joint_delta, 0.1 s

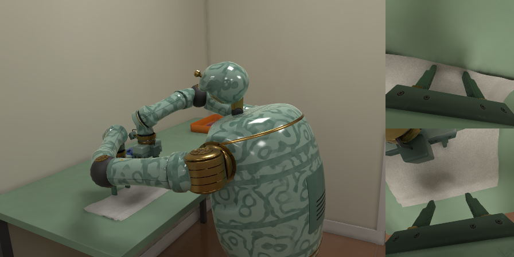R joints 126 4 -102 92 140 -97 113, 464 42 90, 1 -1 -100, 0 -100 1, 73. L joints 97 14 -78 72 122 -120 -81, 596 62 16, -1 0 -100, 0 -100 0, 63. Torso joints 203. Base. Camera -308 953 548, 52 -82 -24, -85 -52 -5

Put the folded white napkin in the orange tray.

L495502502505491507498497 B500500500
